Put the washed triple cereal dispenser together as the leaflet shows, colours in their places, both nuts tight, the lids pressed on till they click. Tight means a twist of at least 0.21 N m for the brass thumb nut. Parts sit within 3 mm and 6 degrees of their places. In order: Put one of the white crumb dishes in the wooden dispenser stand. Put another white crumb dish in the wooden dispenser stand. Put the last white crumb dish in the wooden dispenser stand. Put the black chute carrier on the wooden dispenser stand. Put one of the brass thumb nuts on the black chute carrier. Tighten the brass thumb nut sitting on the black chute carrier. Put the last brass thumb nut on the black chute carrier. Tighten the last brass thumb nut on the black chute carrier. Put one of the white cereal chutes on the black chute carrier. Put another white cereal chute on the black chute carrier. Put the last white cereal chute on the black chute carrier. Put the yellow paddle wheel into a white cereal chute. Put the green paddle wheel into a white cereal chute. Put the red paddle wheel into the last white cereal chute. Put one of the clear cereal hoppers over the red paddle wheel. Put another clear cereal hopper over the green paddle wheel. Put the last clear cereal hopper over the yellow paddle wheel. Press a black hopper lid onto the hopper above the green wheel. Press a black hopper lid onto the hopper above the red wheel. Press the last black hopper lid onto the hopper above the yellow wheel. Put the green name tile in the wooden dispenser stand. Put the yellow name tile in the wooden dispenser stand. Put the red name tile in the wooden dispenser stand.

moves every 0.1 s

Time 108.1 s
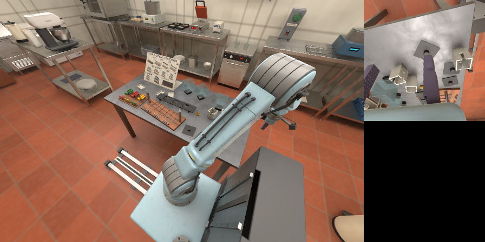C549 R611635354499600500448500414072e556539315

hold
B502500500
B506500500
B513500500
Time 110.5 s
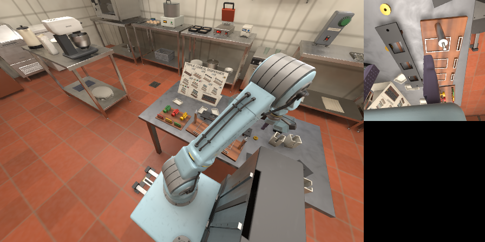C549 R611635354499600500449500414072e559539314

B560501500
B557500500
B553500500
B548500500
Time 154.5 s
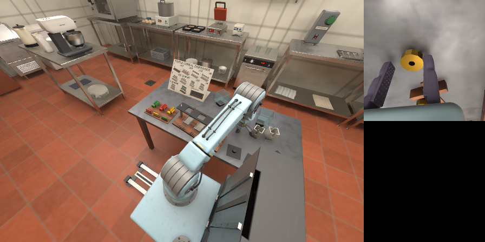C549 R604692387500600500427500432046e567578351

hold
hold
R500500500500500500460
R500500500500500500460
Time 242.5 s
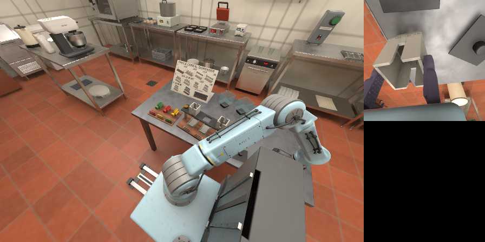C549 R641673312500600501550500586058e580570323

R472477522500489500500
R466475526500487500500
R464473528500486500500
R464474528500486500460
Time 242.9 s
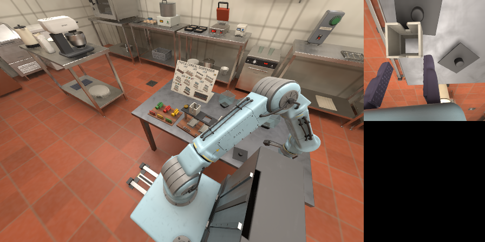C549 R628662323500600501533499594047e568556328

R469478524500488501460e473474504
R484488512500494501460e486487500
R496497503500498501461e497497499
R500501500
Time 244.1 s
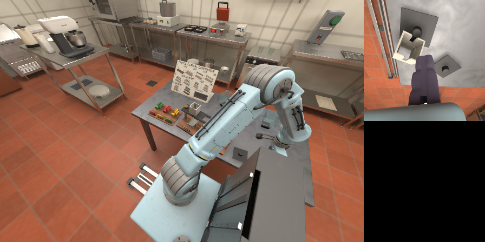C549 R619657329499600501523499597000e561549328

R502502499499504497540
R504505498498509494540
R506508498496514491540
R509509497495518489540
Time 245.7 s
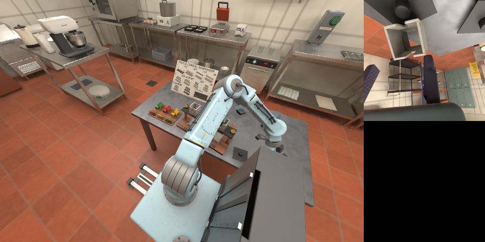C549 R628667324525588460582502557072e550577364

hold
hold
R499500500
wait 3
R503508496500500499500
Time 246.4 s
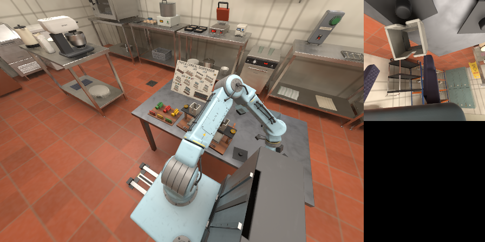C549 R628667324525588460582502557072e550577364

R507516493
R508520492
R507519492
R504516492
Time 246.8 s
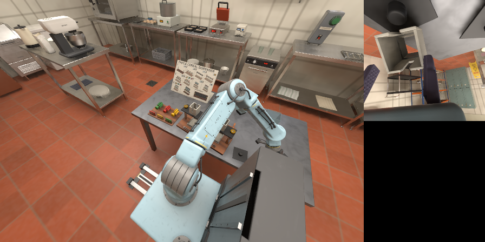C549 R631675321526588459582502557072e555582363

R502512493
R500506496
hold
hold
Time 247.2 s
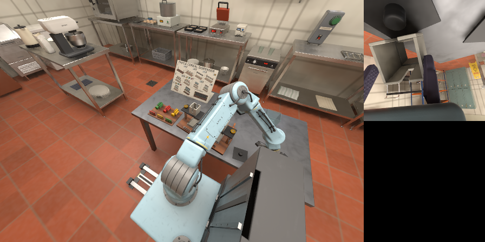C549 R632678319526588460582502557072e557584362

R500500499500500500460
R500500500500500500460
R500500500500500500460
R500500500500500500460
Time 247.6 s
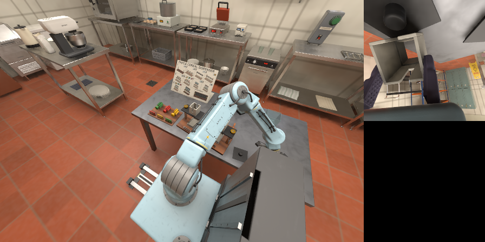C549 R632678319526588460582502557057e557584362

R500500500500500500490
R500500500500500500490
R500500500500500499490
hold
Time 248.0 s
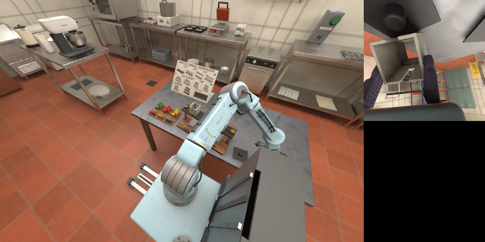C549 R632678319527587460582501557057e557584362

R500500500500500500500
hold
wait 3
R498490502501499500500
R494480506502497501500
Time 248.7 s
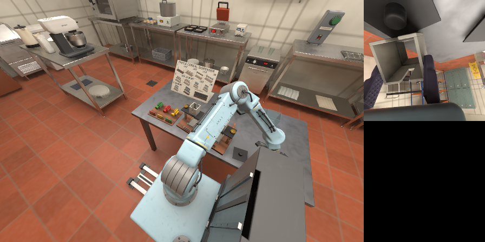C549 R631677319527588460582501557057e556582362

R485473513503492503500
R477472521505487505500
R472470526507483506500
R469469528507482507500
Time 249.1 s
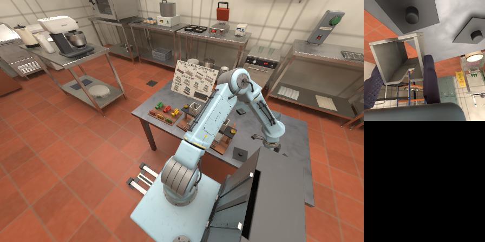C549 R622664327527592472570501571057e549564356

R467469530506481508500
R467470531506481509500
R467470530506481509500
R466469530505480509500
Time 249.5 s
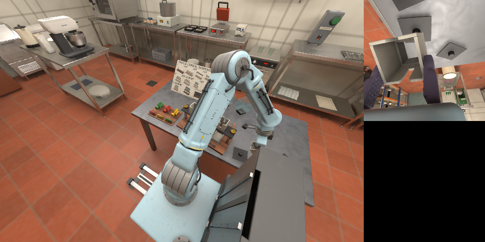C549 R608651341521597488547501588057e537545347

R466470530504481510500
R466470530504481511500
R466470529503481511500
R465469529502480510500
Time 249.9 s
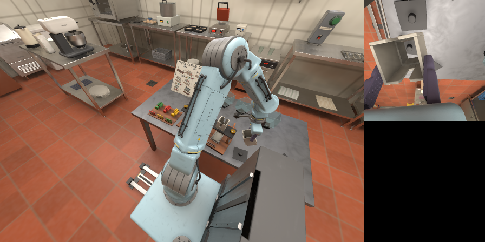C549 R593638353508600498519500598057e528534338

R465470529501480510500
R465469529500480511500
R466471529500481511500
R464474531499480510500
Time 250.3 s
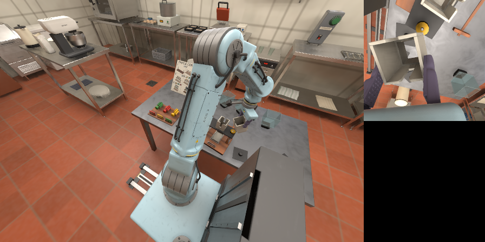C549 R577624366494600499489500599057e521529332

R462482532498478510500
R460490533497477511500
R460497533495477511500
R460500532495477510500
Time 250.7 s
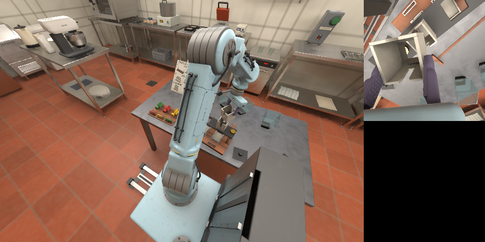C549 R560619379480597490456501590057e517530336

R464503528495480509500
R470505524496483508500
R477514519496487506500
R483523514497490504500
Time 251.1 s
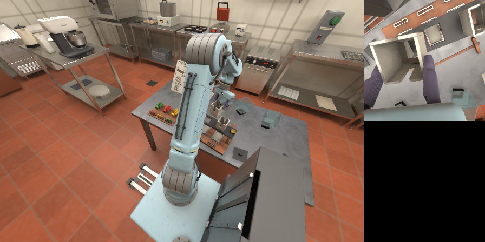C549 R546622390473594477434500575057e517536344

R483531513497490503500
R482535514497489503500
R485531513497491503500
R490523509498494502500
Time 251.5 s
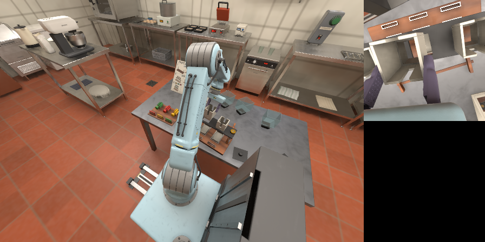C549 R539636395473591468424500564057e517544354

R495511504499497501500
R498503501
hold
hold
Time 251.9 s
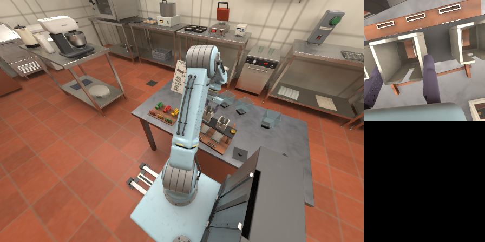C549 R538639397473590467422499562057e516546357

R500503500499500499500
R500506501498499498500
R500508501499499498500e502504503
R500508500500500499500
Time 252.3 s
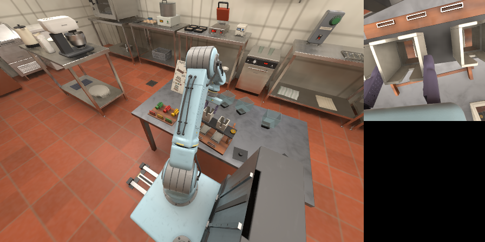C549 R538642397475590465421502562057e516547358

R501509499
R500511500
R500512500
R500512500
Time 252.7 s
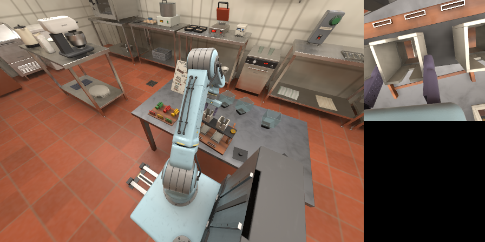C549 R538646397475590466421502562057e517549359

hold
R500502500
hold
hold
R500501499500500500515
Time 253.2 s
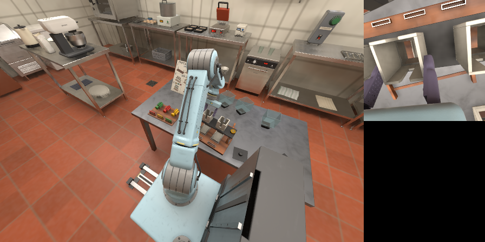C549 R538647397475590466421502562057e517550360

R500501499500500500511
hold
hold
R500497500
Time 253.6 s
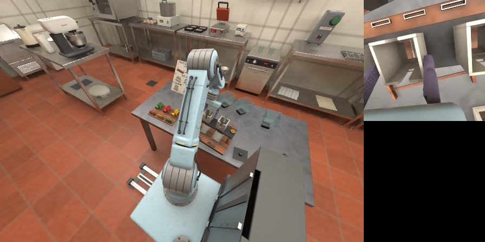C549 R538648397475591466421502562068e517550360

R499491501
R498482501
R499474501
R494474501501500499479
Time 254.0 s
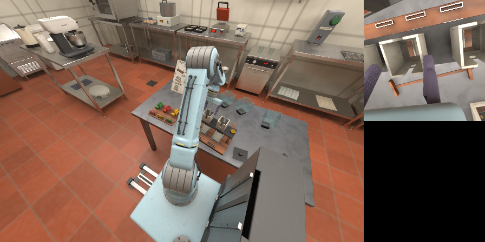C549 R537640397475591466421502562068e516546357

R484482501502499498500
R470489502504498497500
R458492504506498496500
R451496507507498496500
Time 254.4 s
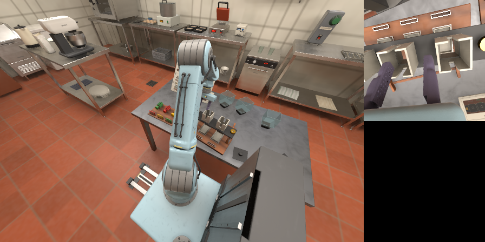C549 R525634398480593471420502560047e508540352

R448504511507497495500
R450512516508497495500
R452518519508497495500
R455522522508497495500
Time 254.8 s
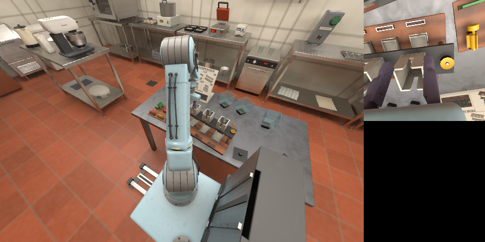C549 R504639404488597481418501557047e495539351

R456523526508497495500
R458523529508497495500
R461522531508498496500
R467526529507498496500
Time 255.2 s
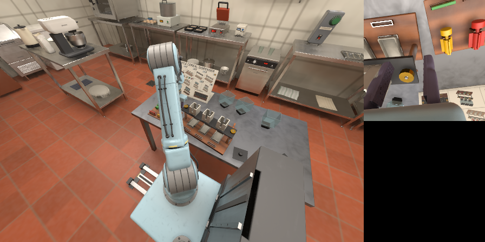C549 R485649416496600492416501554047e483546357

R474532524506498497500
R482540519505499498500
R488546515503499499500
R492544510502499499500
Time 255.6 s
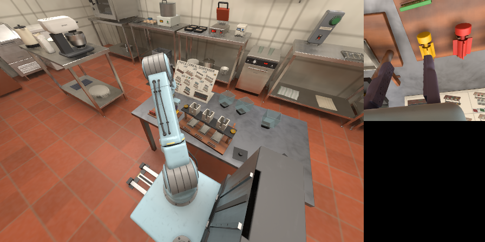C549 R476665424499600498414500552047e475558366

R495535507
R497521504
R499509502501500500500
hold
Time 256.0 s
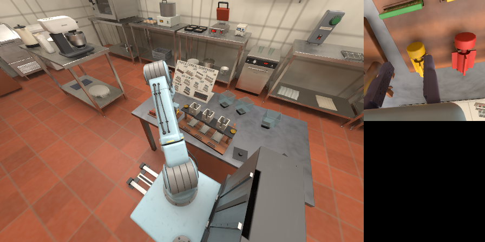C549 R474676426500600500414500551047e473565370

hold
hold
hold
R501499500
hold
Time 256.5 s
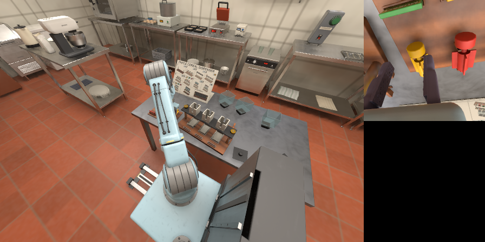C549 R475675426500600500414500551047e473565370

hold
hold
R501508503
R502515506499501500500
R501519505
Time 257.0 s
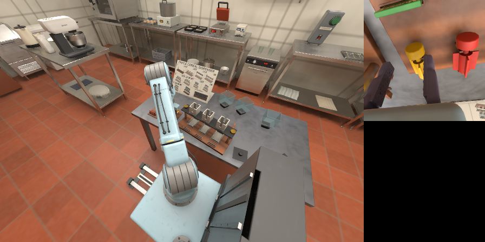C549 R475679428500600499414500552047e474568372

R501518501
R501515499
R501512499
R501509499
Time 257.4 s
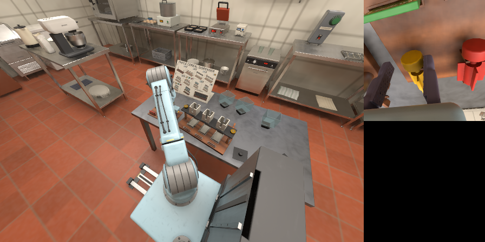C549 R475685428500600499415500552047e474572375

R501509499
R501506500
hold
hold
